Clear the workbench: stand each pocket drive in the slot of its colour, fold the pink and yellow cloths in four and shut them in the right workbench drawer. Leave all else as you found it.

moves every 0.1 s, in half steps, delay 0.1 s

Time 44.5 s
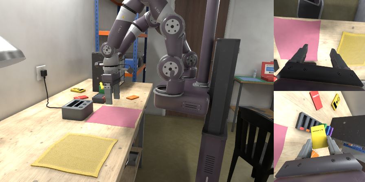C516 R454570544474577558461436566051e519477521 L474575458508600497471500404076e508460452

R472500518520464455500
R475504518518466454500
R477508519518468451500
R479512519517470450500
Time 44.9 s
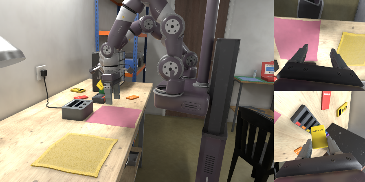C516 R448570547484576564426448543051e512484521 L475575458508600497471500404076e508460452

R485520519515470451500
R491526519512474454500
R498526517510480463500
R502520513508486474500
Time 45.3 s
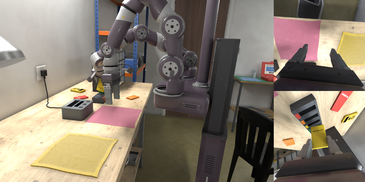C516 R444575551498572569406476522051e504496521 L474575458508600497471500404076e508460452

R503510508504492487500
hold
hold
R503498500
hold
